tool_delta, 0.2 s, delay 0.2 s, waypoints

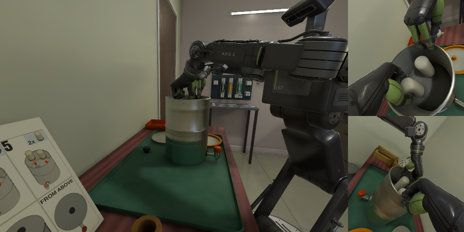R 116 79 766, -15 97 -21, -52 -26 -81, 0, tips 16 41 124, 26 53 125, 6 53 125, -10 43 56, -22 42 51. L 43 103 647, 0 100 0, 58 0 -82, 28, tips 17 -17 124, 15 -75 125, 7 -44 65, -10 -41 58, -21 -40 53. Base. Camera 359, 0 23 97, 100 -1 0

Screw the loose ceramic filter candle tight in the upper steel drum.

R500499501500500501501t501524489i494483492m499487493r500499500l500500500 L499500500500501503507t500506500i500494500m500500502r500500502l500500501 B500500500
